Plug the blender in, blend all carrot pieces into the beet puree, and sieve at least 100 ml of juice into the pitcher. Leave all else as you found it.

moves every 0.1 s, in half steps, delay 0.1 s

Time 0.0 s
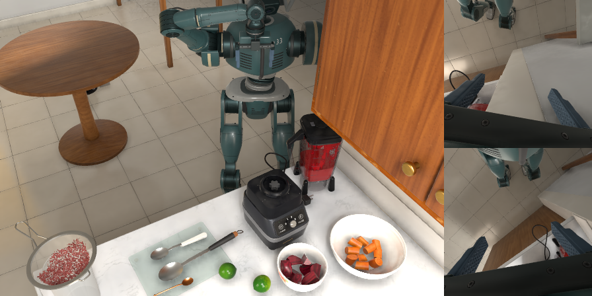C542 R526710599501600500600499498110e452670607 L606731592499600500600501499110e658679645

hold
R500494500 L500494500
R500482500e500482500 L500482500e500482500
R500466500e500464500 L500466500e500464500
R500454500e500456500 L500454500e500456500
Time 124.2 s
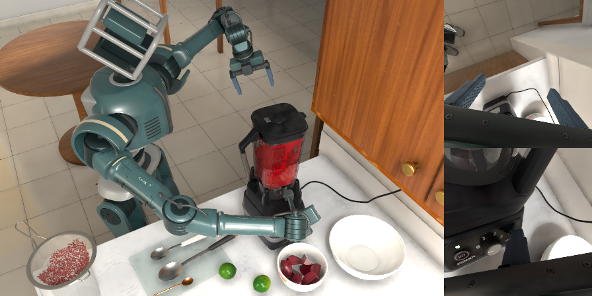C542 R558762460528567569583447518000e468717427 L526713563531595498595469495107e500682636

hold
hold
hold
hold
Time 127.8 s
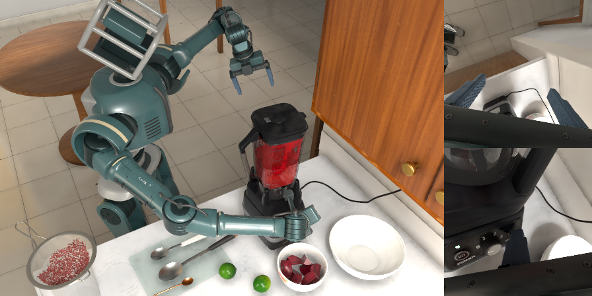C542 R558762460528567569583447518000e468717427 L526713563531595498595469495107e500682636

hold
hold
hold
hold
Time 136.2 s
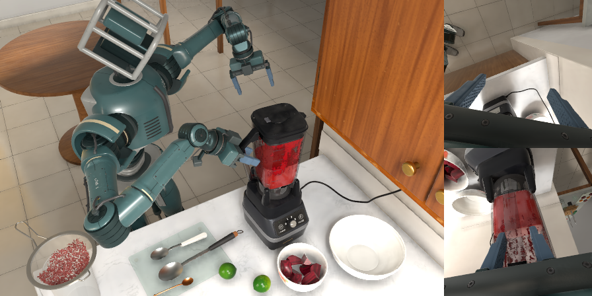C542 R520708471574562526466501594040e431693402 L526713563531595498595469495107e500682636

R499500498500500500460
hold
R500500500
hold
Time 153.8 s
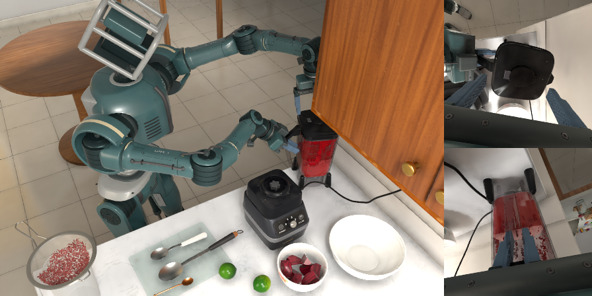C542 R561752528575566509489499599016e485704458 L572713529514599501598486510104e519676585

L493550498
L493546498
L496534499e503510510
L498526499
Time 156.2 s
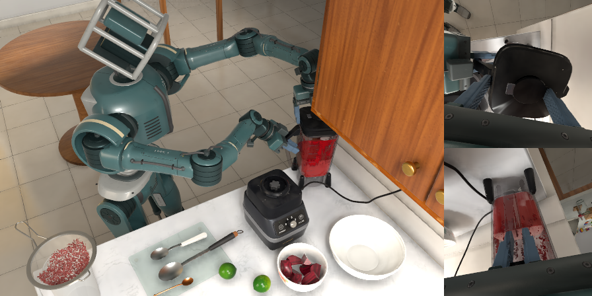C542 R561752528575566509489499599016e485704457 L571721529514599501599486510091e520681589

L498462499
L496470501
L498482501
hold
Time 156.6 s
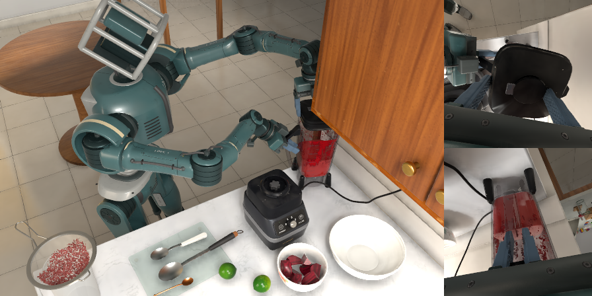C542 R561752528575566509489499599016e485704457 L571714529514599501599486510090e519678587

hold
hold
hold
L491498515
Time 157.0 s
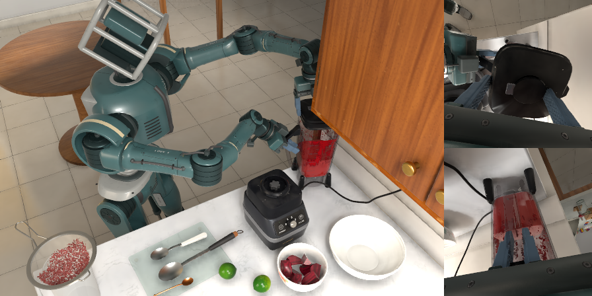C542 R561752528575566509489499599016e485704458 L571713529514599501599486510090e519678587

L481496532
L470492558e490494571
L458490577e483496591
L452488587e476500597
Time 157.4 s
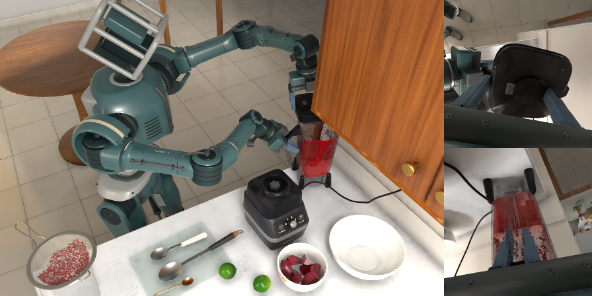C542 R561752528575566509489499599016e485704457 L567713538514599501599486510090e518677596

L451490587498498501500
L453492581495492503500
R500490500 L455494572489488507500
R498480501 L458494563484486508500
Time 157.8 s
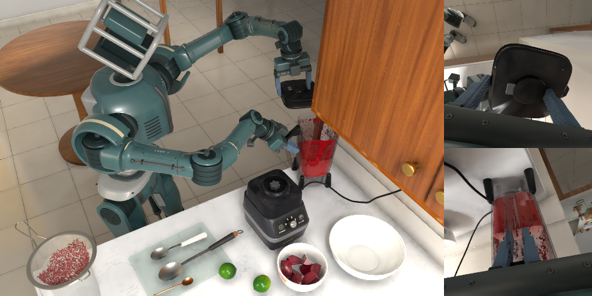C542 R561752528575566509489499599016e485704457 L557711557512599498598488514090e512679617

R497464503501500489500 L461496556482482509500
R497442505 L462498551480478511500
R495426505 L463498547476478512500
R497412505501500487500 L463498547476478512500
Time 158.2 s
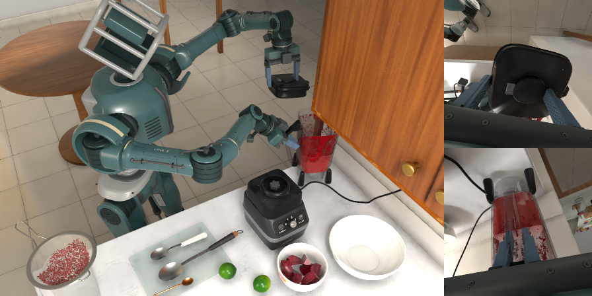C542 R561746528575566509489499599016e485701457 L549711569506599485596499530090e504684632

R499398502 L463498547476476512500
R501390502 L465498546476476510500
R498390501 L465496546476478510500
R491392498501498487500 L465496546478478512500
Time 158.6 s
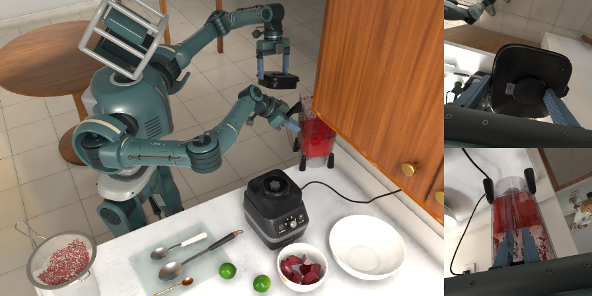C542 R560726529575566509489499599016e484691457 L541711579502594467588514545090e493690645

R483396492 L465498546478478512500
R473402482501496487500 L465498546476476512500
R463408477501496489500 L466496544476478512500
R453414471501496489500 L474496534482482509500
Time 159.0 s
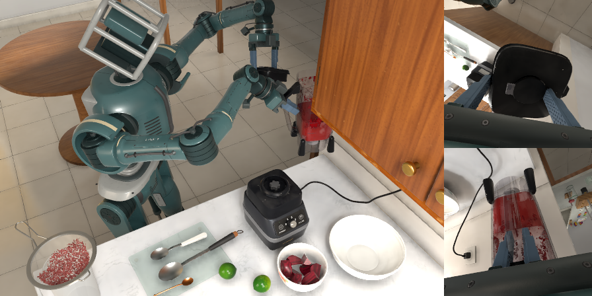C542 R555707526575565511486499599016e481680454 L534711590500587451577532556090e480696654

R450420468501494489500 L481496523489488505500
R460436473503494489500 L489498513494494502500
R473454482 L495498503
R486474493501498489500
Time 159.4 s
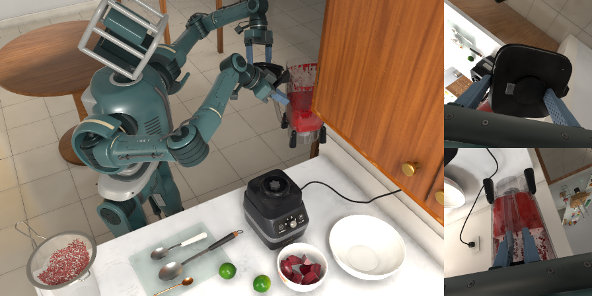C542 R546694521575565514482499598016e476673446 L531710594501583444571539559090e472699658

hold
R498488501
hold
hold
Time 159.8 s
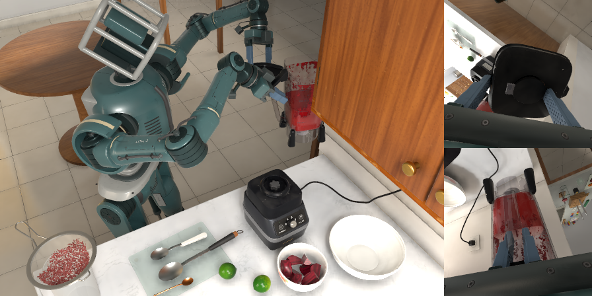C542 R545692520575565514481499598016e475672445 L531710594501583444571539559090e472700658

hold
hold
R500488500
hold
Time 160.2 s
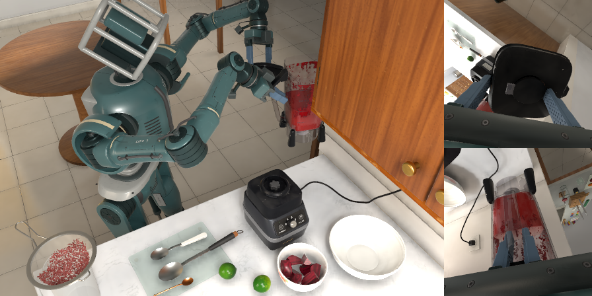C542 R545692520575565514482499598016e475672445 L531710594501583444571539559090e472699658

hold
hold
B499499498
B496495491
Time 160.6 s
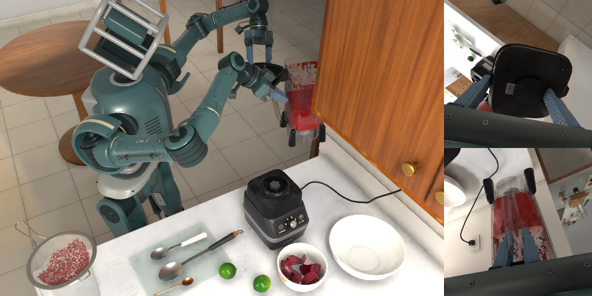C542 R545692520575565514482499598016e475672445 L531710594501583444571539559090e472699658

R498488499500502492500 B491489481
B485484471
B480479462
R493486496501500489500 B476475454
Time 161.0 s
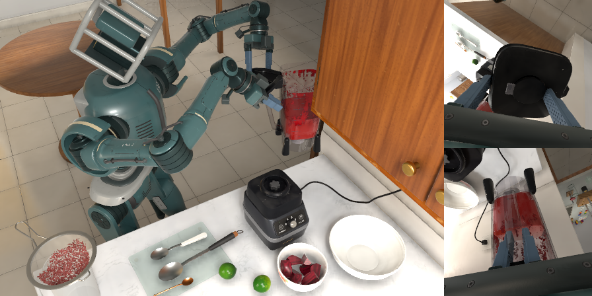C542 R538693508575566508489500599016e465672440 L529711583497583444575539554090e473699652

B473472448
B470470443
B468468439
B467467437
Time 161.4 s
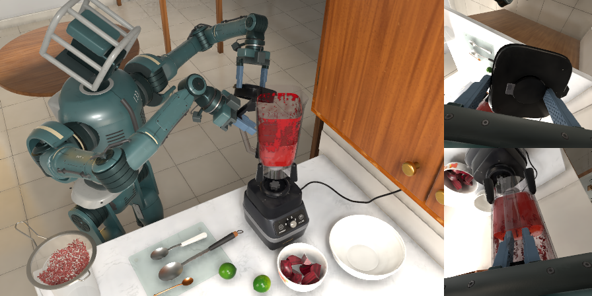C542 R516692480576565496505500600016e434672425 L520711555488583445583539541090e476699634

B467466437
R497488503499500490500 B468467438
B469469441
B471471445
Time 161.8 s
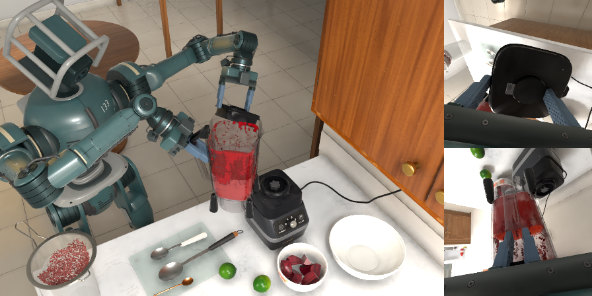C542 R485692453574565481525500597016e394672415 L503710526478583449589539524090e475699612

B474474451
B479478458
R501490502497500490500 B483482467
B488486475
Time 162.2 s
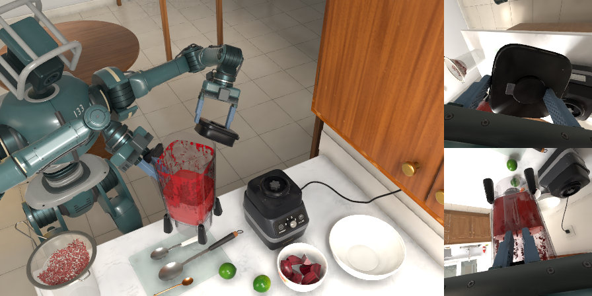C542 R460692438571565472537500593016e361672413 L488710509471583452591539512090e472699595

B493492485
R501488504498500492500
hold
hold
